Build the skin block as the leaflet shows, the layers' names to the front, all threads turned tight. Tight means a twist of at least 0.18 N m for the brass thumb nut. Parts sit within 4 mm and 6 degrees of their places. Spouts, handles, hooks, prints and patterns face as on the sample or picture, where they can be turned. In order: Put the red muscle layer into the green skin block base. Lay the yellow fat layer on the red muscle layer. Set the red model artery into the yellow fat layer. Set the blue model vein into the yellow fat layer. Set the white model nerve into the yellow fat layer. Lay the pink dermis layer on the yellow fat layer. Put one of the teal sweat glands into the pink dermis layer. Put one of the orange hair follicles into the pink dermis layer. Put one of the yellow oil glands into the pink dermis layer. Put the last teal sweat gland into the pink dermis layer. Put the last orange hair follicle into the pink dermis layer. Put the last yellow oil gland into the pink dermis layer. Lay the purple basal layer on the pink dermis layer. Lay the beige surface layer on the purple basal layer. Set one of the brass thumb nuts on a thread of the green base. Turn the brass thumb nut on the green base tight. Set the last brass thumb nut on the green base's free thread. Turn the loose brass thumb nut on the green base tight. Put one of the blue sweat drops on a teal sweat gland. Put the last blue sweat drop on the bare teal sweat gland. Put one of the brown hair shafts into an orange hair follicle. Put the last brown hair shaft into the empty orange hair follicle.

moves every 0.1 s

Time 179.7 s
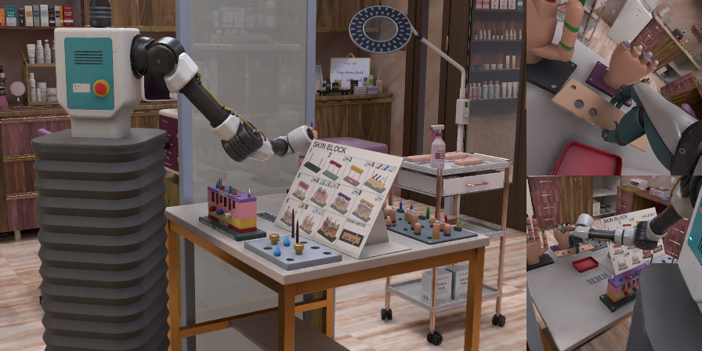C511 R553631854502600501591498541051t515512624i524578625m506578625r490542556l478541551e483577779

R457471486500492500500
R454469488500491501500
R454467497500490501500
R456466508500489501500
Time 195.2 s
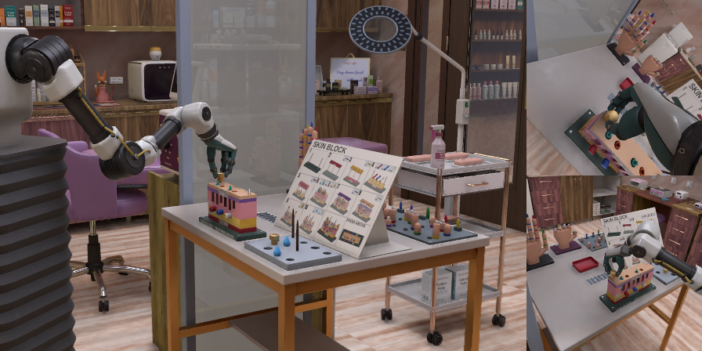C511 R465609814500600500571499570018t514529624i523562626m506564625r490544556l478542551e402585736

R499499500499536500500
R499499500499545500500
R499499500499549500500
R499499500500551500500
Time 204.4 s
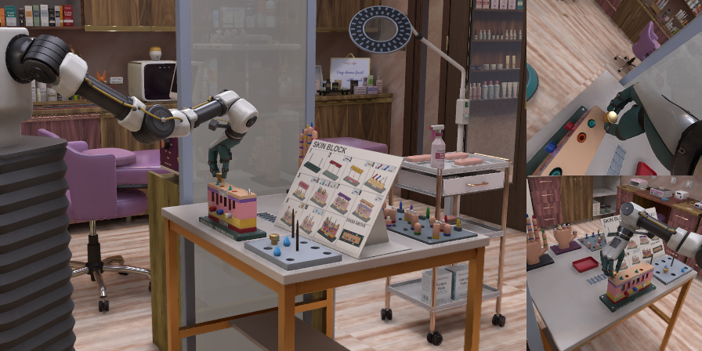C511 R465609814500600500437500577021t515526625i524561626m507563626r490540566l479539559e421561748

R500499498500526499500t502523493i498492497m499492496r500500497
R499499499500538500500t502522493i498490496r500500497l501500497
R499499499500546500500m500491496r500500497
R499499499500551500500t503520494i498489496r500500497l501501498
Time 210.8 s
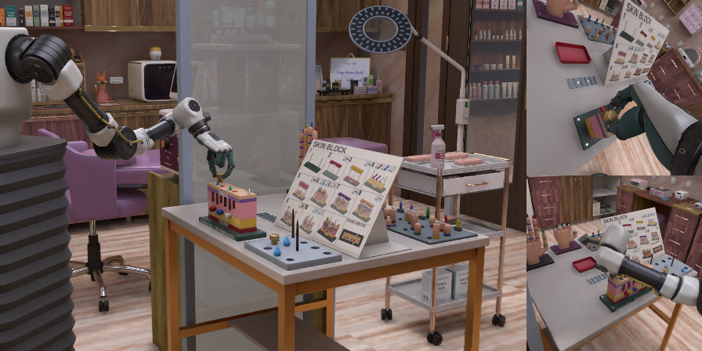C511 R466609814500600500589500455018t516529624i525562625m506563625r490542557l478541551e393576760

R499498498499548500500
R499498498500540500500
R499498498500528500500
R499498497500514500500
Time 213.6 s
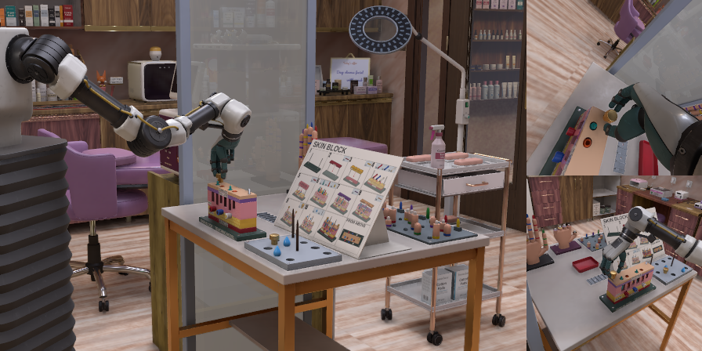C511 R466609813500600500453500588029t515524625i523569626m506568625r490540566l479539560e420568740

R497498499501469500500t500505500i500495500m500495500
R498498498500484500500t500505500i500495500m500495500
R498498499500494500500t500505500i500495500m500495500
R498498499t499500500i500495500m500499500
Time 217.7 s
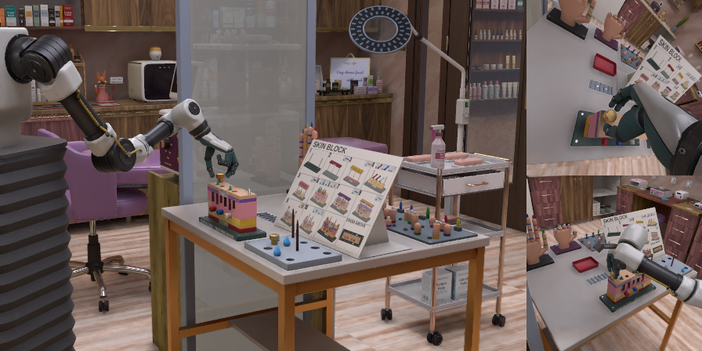C511 R466609813499600499597501526034t515522625i524571625m507571625r490541564l479539558e395584746

R499498500501442500500
R498498500500441500500r500500502
R498498500500441500500r500499501
R498498500501443501500
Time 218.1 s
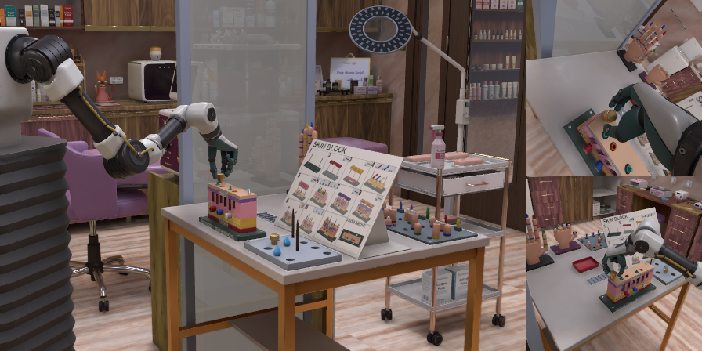C511 R466609813501600499548501588034t515522625i524571625m507571625r490541566l478539559e407582732

R499498500501444501500
R499497500501446501500
R499498500500448501500
R499497500500451501500t500506500i500495500m500495500
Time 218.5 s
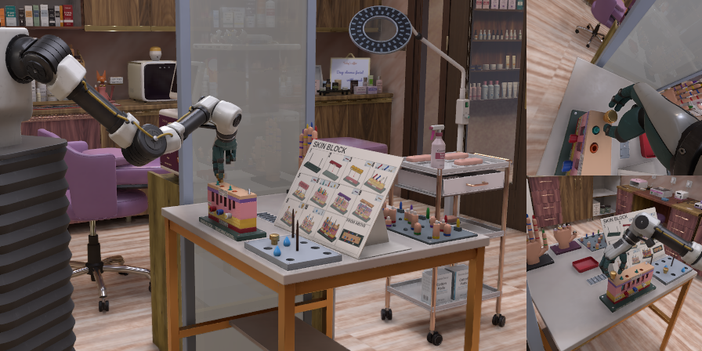C511 R466609813501600499476501597034t515522625i524571625m507571625r490540566l478539559e418572735

R498498500500459501500
R498498499501470501500t500506500i500495500m500495500
R498498498500483500500t500505500i500495500m500495500
Rt500500499i500495500m500495500
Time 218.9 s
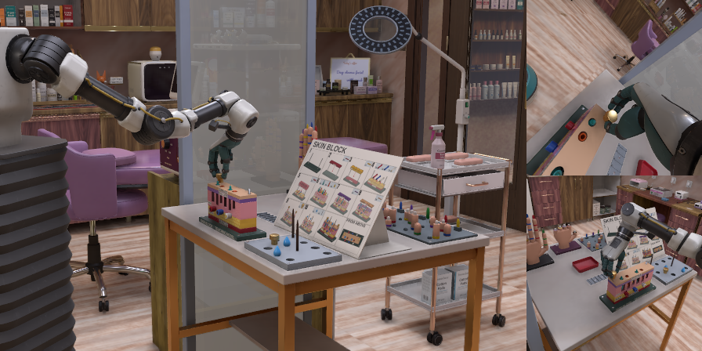C511 R466609813500600500438500578023t515527625i524566625m507566625r490540566l478539559e422561748

Ri500494500m500499500
R499498499500504500500t500505499i499499499m500498499
R499499499500514500500t501514497i499496498m499495498r500500498l501500499
R499499499500526500500t501519496i498494498m499493497r500500497l501500497
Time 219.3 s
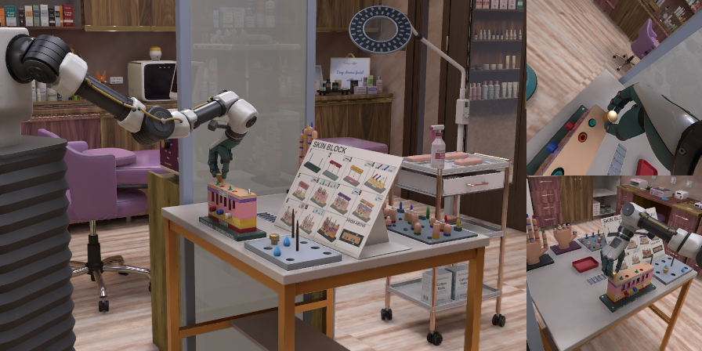C511 R466609814500600500442500581021t515528624i524563625m506564626r490540565l479539559e421563746

R498499499500538500500m500492497r500500497
R498499499500547500500t502518495i498492498m500491497r500500497l501500497
R498499500500552500500t503519494i498490497m500490496r500500497
R499499500500553500500t503519493i498489496m499489495r500500497l500500498
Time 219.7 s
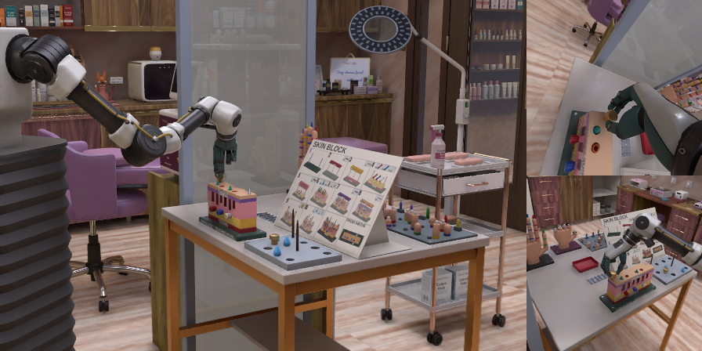C511 R466609813500600499497500600019t514530624i524564626m506565626r490540562l479540555e416575732

R499499500500555499500r500500497l500500498
R499499500500557499500l500500498
R500499500500558499500m500490496r500501498l500501498
R500499499500559500500
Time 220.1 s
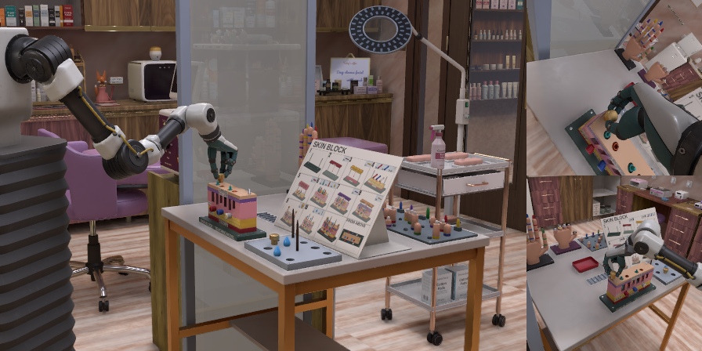C511 R466609814499600500568500574018t515530624i524563625m506564625r491540559l479540553e403584735

R500498499499559500500
R500498499499559499500r499501498l500501499
R500498499499559499500
R500498498499558499500
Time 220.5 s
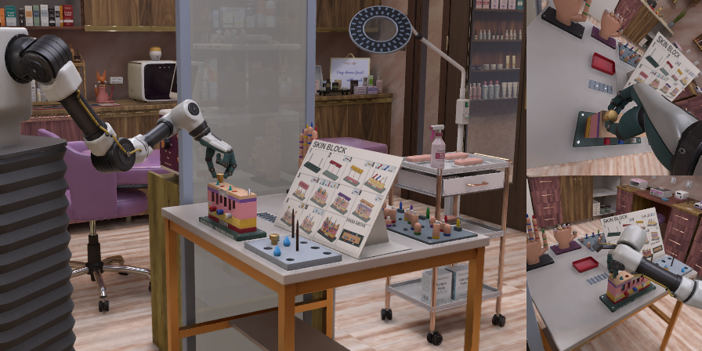C511 R466609814499600501600501502018t515530624i524563625m506563625r490541557l478541552e393582751

R500498498499557500500t502520494r500502499l500501499
R499498498499554500500
R499498498499548499500
R499498498499539499500
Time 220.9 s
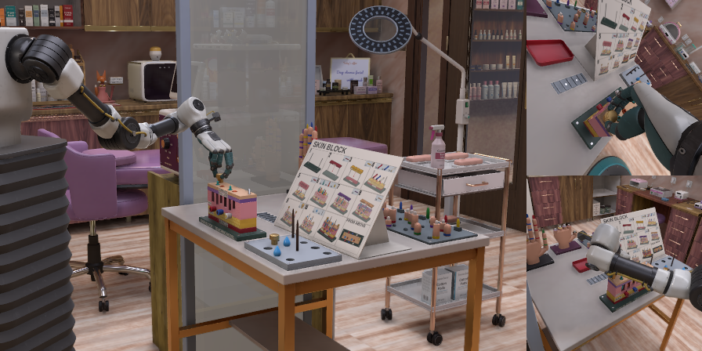C511 R466609814500600500575500434018t515529624i524562625m506563625r490543556l478542551e396568768

R499498498500528500500
hold
R498498497500504500500
hold
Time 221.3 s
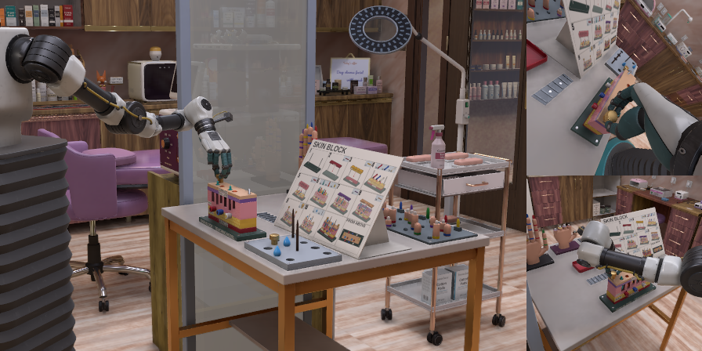C511 R466609814500600500557500418019t515529624i524562625m506563625r490543556l478542551e398559773

R499498498500500500500
R499498498i499491497m500493497
hold
Rt501517495i499493498m500494498
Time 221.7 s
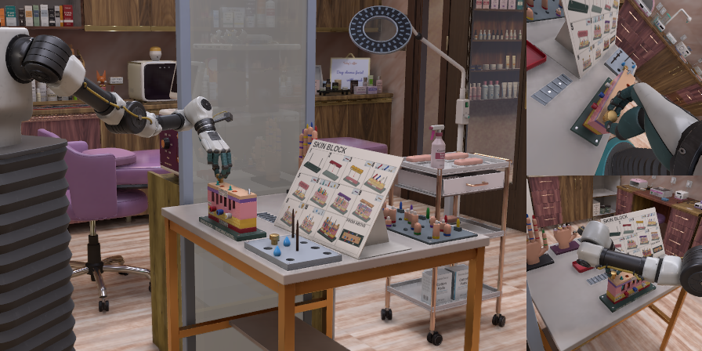C511 R466609813500600500556500417018t515529624i524562625m506562625r490543556l478542551e398559773

R499497498500497500500t500507498i499497499m500498499
R499496498500495500500t500499500i499501500m500501500
Rt500497500i499503500m500503500
R499497499501497500500t499496500i500505500m500505500
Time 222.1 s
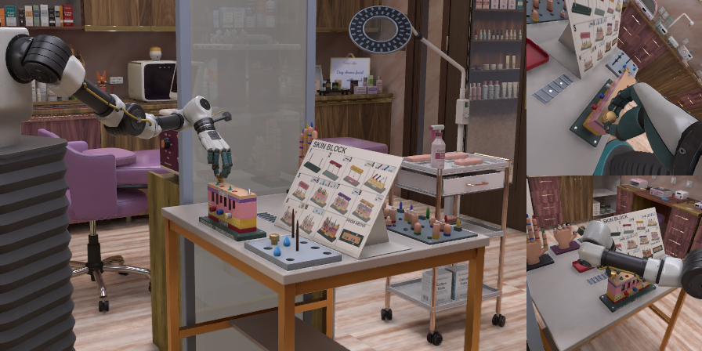C511 R466609813500600499559499419023t516526625i523564625m506564625r490543556l478542551e398561772

R499498500501491500500t499495499i500507500m500507500r500499502l500500502
R499499500501482500500r500498506l501498505
R499500500500468500500t500499500r500499505l501497506
R499499500500457500500m500502500r500499503l500499503
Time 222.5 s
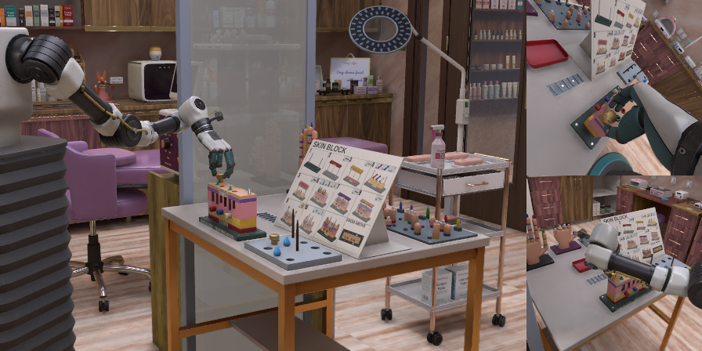C511 R466609813500600500581500441034t515521624i523571625m506571625r490541561l479540556e396568767

R499499499500448500500r500498503l500500502
R498498499501444500500r500498503l500500502
R498498499501442499500r500499503
R499498500501442499500
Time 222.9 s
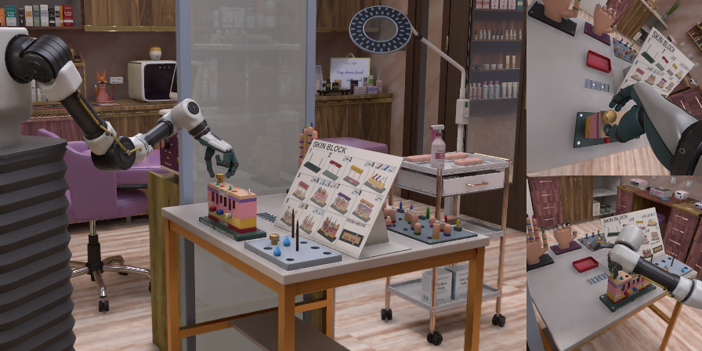C511 R466609813500600500599500514034t515522624i523571625m506572625r490539564l478540558e393582751

R499498500500441499500r500501501l500500501
R499498501500442500500r500501501
R498498501500441500500r500501501
R498498500500442501500l501499501
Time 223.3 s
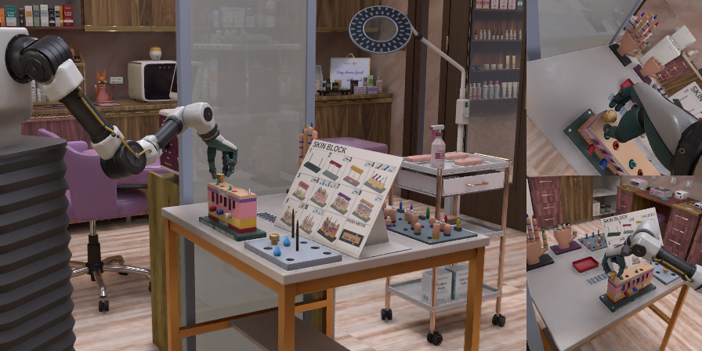C511 R466609814501600499558500581034t515522624i523571625m506572625r490540566l478540559e403584735

R498498499501442501500
R499497500501445501500
R499497500501447501500
R499497500500448501500
